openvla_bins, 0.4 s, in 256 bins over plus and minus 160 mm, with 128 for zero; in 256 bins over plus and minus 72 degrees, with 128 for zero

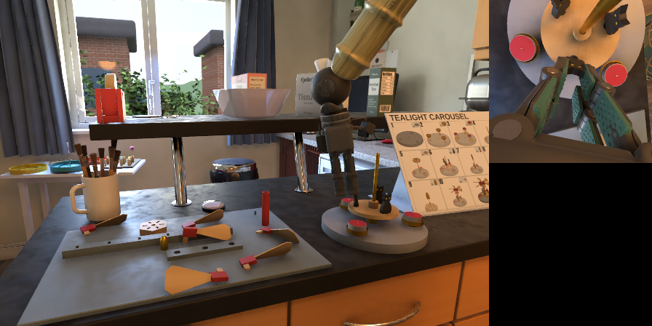R 237 54 723, 20 96 17, -21 21 -95, 17. Base. Camera 311, 0 -98 -21

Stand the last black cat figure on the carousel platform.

132 128 127 131 125 140 0 128 128 128
